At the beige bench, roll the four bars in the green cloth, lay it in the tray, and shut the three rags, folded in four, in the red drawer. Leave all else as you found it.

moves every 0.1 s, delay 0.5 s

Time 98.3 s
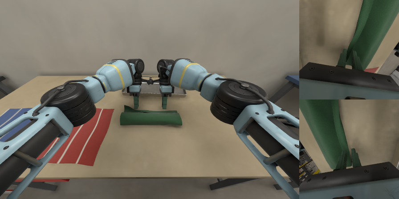C543 R520604346500591460500540591016e557547300 L480604346499591459500459409016e446549300 E500543

R500503508508500500500 L500503507508500500500
R500501509508500500500 L500501508508500499500
R500500509508500501500 L499501509508500499500
R500499509508500501500 L500500509508500500500
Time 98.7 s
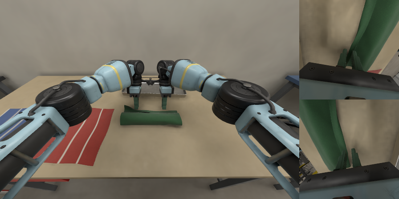C543 R520606347500594465500535594016e560547301 L480606347500594466500466406016e441549300 E500543

R500499509509500500540 L501498509508500500540
R500497508508500500540e508491500 L501496508508500500540
R501493507508500500540 L500493506508500500540
R500486503508500500527 L499487502508500500529
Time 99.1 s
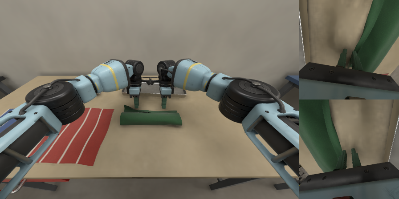C543 R520606351500597477500523597016e564546301 L480607351500597477500477403016e436548300 E500543

R500480498507500500540 L500480498507500500540
R500478495505500500530 L500479495505500500530
R500481492504500500500 L500482493504500500500
R500488486503500500500 L499488486503500500500e484490498
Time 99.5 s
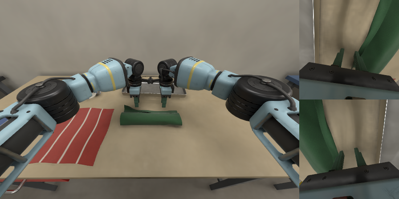C543 R520605354500599490500510599047e569543300 L480605354500599490500490401046e432546300 E500543

R501493480 L499493480e482493497
R500496477 L500496477e484496497
R500496477 L500497476
R500496477 L500496476
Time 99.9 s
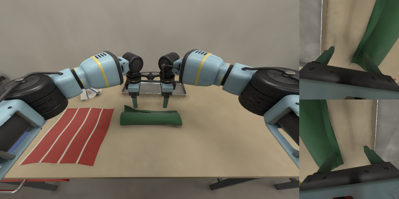C543 R520596352500600499500501600090e575537299 L480596353500600499500499400090e425542300 E500543

R500496477 L500496477
R500496480 L500496480
R500497484 L500497484
R500498488 L500498489
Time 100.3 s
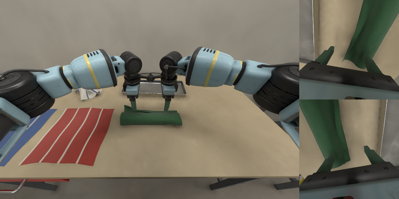C543 R520594343500600500500500600090e582534298 L480594343500600501500501400090e417540298 E500543

R500499493 L499499493
R500500497
hold
hold
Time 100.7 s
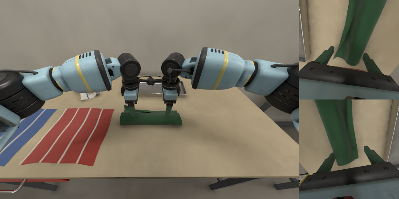C543 R520592334500600500500500600090e587533296 L480592334500600501500501400090e413539297 E500543

R500502498500500500480 L501502498499500500480
R500504495 L501505495
R500508492 L501508492
R500511490 L501511490
R500514491 L501514491
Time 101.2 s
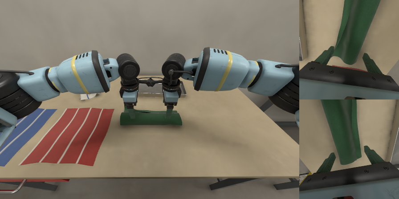C543 R520592332500600500500500600090e588533296 L480592332500600500500500400090e412539297 E500543

R500516493499501500500 L501516493e497505499
R501518496 L500518496e497505499
R500518499500500500500 L500518499
R500517500 L500517500
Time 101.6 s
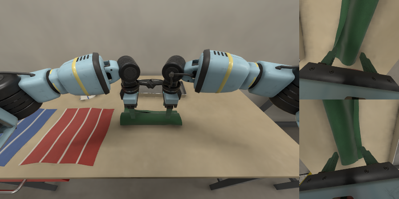C543 R520594330500600500500500600070e589534296 L481594330500600500500500400070e411541296 E500543

R500514500 L500514500
R500510501 L500509500
R500506501 L500506500
hold
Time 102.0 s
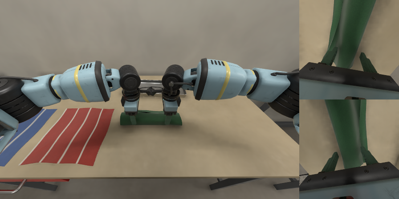C543 R520602327500600499501501600070e589538296 L481602327500600500500500400070e410544296 E500543

hold
hold
R500500499500500500492 L500500500500500500492
hold
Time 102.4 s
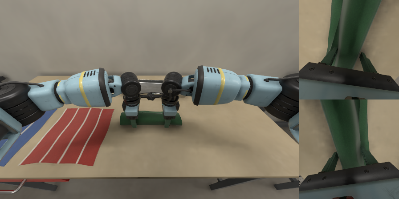C543 R520607327500600500501500600070e589540296 L481607327500600499500499400070e411546296 E500543

R500500500
hold
R500500500500500500492 L500500500500500500493
hold
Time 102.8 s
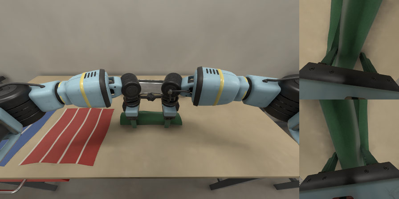C543 R520607327500600500500500600068e589540296 L481608327500600499500499400070e411547296 E500543

hold
hold
R500500500500500500493 L500500500500500500492
hold
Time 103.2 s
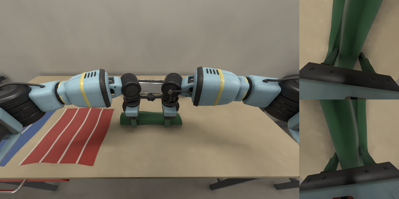C543 R520607327500600500500500600056e589540296 L481608327500600499500499400056e411547296 E500543

hold
hold
R500500500500500500494 L500500500500500500494
hold
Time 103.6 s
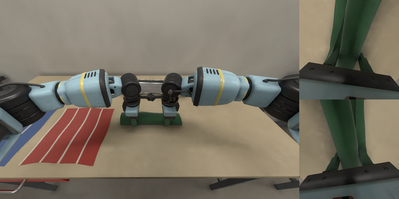C543 R520607327500600500500500600049e589540296 L481608327500600499500499400049e411547296 E500543

R500500500500500500490 L500500500500500500490
R500500500500500500490 L500500500500500500490
R500501499499500500490 L500501500500501500490
R500502499499500500490 L500502500500501500490
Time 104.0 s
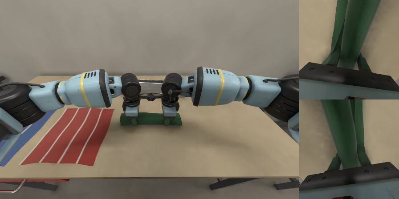C543 R520607327500600500500500600044e589540296 L481608327500600500500500400044e411547296 E500543

R500502499500500500490 L500501499499500500490
L500501499
hold
hold
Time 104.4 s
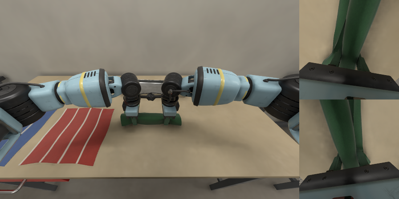C543 R520607328500600500501500600041e589540296 L481607328500600500500500400040e411546296 E500543

hold
hold
hold
hold
